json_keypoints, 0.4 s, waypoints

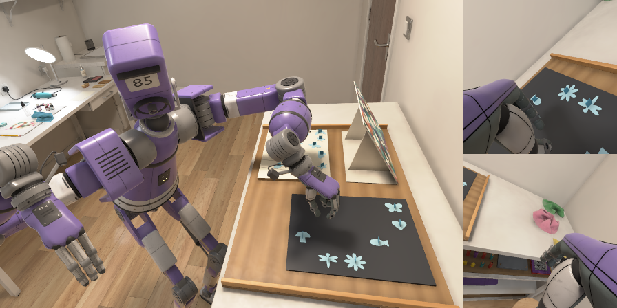R 317 -367 1117, 0 0 -100, 100 0 0, 96, tips 15 -12 123, 21 106 124, 4 106 125, -13 107 122. L 577 139 960, 7 0 -100, -97 -21 -7, 7, tips 15 -31 124, 15 -63 125, 7 -43 74, -10 -40 66. Camera 849 -427 1587, -61 57 -55, 74 66 -13
{"right": {"points": [316.5, -367.3, 1236.8, 258.5, -367.4, 1116.7, 374.5, -367.5, 1116.8], "thumb": [14.9, -12.0, 123.1], "index": [21.1, 105.6, 124.2], "middle": [3.9, 106.3, 125.3], "ring": [-12.6, 106.7, 121.6]}, "left": {"points": [568.7, 139.0, 1080.2, 563.7, 136.6, 959.6, 590.0, 142.4, 961.4], "thumb": [14.9, -30.9, 124.3], "index": [15.3, -62.8, 125.0], "middle": [6.7, -43.2, 73.9], "ring": [-9.7, -40.3, 66.0]}}

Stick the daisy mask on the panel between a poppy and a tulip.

{"right": {"points": [316.2, -367.4, 1236.5, 258.3, -367.4, 1116.5, 374.3, -367.4, 1116.6]}, "left": {"points": [683.7, 89.8, 1073.1, 680.8, 86.7, 952.4, 702.2, 103.0, 954.5], "index": [15.1, -62.7, 125.0], "middle": [6.7, -43.2, 74.1], "ring": [-9.7, -40.6, 65.3]}}
